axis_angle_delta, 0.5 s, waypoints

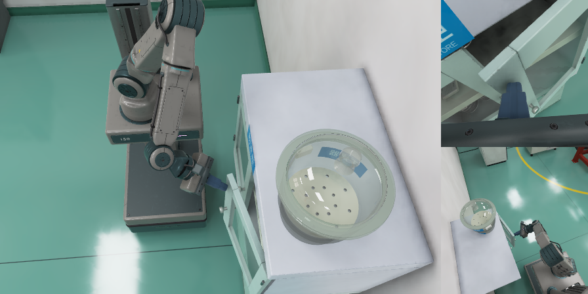R 452 262 1085, 19 75 -64, 89 -41 -21, 0. Camera 875 201 2068, -49 6 -87, 8 100 2

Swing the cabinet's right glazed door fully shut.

position: -1.1 6.2 0.1; rotation: 0.14 0.00 0.99 2.6; gripper: 0.0
